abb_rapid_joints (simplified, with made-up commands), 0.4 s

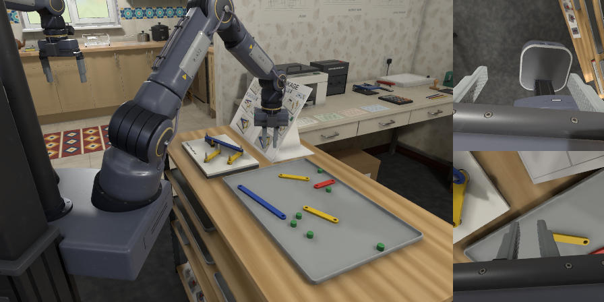R joints 10 39 -36 85 7 50 -47, 450 -483 98, 0 0 -100, 10 -100 0, 23. L joints -16 9 0 97 -19 80 21, 402 192 327, 0 0 -100, 0 -100 0, 110. Torso joints 557. Base. Camera -544 -484 536, 89 14 -42, 14 -99 -2
T_ROB_R: MoveAbsJ [10.1,38.7,-35.6,84.7,7.2,49.8,-46.6], v10, fine, tool0;
T_ROB_R: g_MoveTo 23.4;
T_ROB_L: MoveAbsJ [-16.5,9.4,-0.3,97.4,-19.5,79.6,20.8], v10, fine, tool0;
T_ROB_L: g_MoveTo 110.0;
Set_torso [557.2];
Set_base [0.0,0.0,0.0];

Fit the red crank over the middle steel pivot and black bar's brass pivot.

T_ROB_R: MoveAbsJ [15.9,38.6,-39.2,82.1,12.1,51.8,-40.1], v200, fine, tool0;
